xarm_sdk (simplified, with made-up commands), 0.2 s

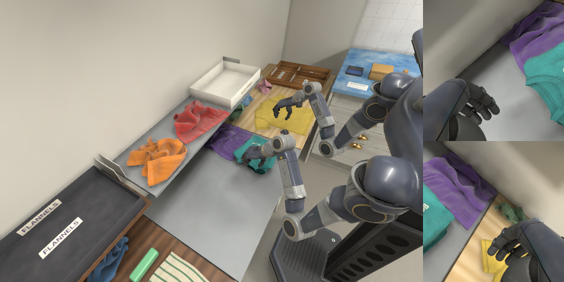R 462 -364 183, 1 0 -100, 100 4 1, 40, tips 15 19 124, 21 74 125, 4 75 125, -13 75 122, -28 77 109. L 457 22 184, 0 0 -100, -100 4 0, 40, tips 15 -19 124, 21 -74 125, 4 -74 125, -13 -75 122, -28 -76 110. Base. Camera 238 622 978, 43 -56 -71, -84 -54 -8
right.set_servo_cartesian([462.5, -364.2, 182.5, 179.7, 0.2, 92.1])
right.set_gripper_position(357)
right.move_thumb(15.4, 19.0, 124.3)
right.move_index(21.2, 74.0, 125.3)
right.move_middle(4.3, 74.6, 125.1)
right.move_ring(-12.8, 75.1, 122.1)
right.move_little(-27.5, 76.9, 109.2)
left.set_servo_cartesian([456.7, 21.8, 183.6, -179.9, 0.1, -92.3])
left.set_gripper_position(351)
left.move_thumb(14.6, -19.5, 124.0)
left.move_index(21.3, -74.0, 125.3)
left.move_middle(4.2, -74.4, 125.4)
left.move_ring(-12.8, -74.7, 121.9)
left.move_little(-27.7, -76.2, 109.5)
base.move(0.0, 0.0, 0.0)

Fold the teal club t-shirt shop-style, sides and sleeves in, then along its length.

right.set_servo_cartesian([477.3, -329.6, 181.7, 179.3, 1.0, 99.6])
right.move_thumb(15.0, 19.4, 124.3)
right.move_index(21.2, 73.7, 125.3)
right.move_middle(4.4, 73.8, 125.0)
right.move_ring(-12.7, 75.1, 122.1)
right.move_little(-27.4, 77.1, 109.2)
left.set_servo_cartesian([453.8, 9.0, 181.0, -180.0, 0.1, -100.8])
left.set_gripper_position(352)
left.move_thumb(14.7, -19.2, 124.0)
left.move_index(21.3, -74.1, 125.3)
left.move_middle(4.3, -74.4, 125.3)
left.move_ring(-12.8, -74.8, 121.9)
left.move_little(-27.7, -76.4, 109.5)
base.move(0.0, -0.1, 0.0)
